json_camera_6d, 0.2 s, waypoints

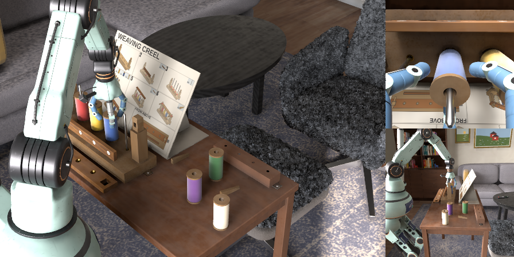R -264 -35 1960, 2 81 58, -24 -56 79, 57, tips 0 -37 147, 32 18 147, -32 18 147. Base. Camera 1229, 0 -82 -58
{"arm": {"position": [-0.264, -0.035, 1.960], "rotation": [-0.971, 0.155, -0.183, -0.239, -0.564, 0.791], "gripper": 0.057, "thumb": [0.000, -0.037, 0.147], "index": [0.032, 0.018, 0.147], "middle": [-0.032, 0.018, 0.147]}, "base": [0.000, 0.000, 0.000]}

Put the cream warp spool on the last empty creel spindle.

{"arm": {"position": [-0.265, -0.094, 1.905], "rotation": [-0.970, 0.143, -0.194, -0.241, -0.566, 0.789], "gripper": 0.058, "thumb": [0.000, -0.037, 0.146], "index": [0.032, 0.019, 0.146], "middle": [-0.032, 0.018, 0.146]}, "base": [0.000, 0.000, 0.000]}
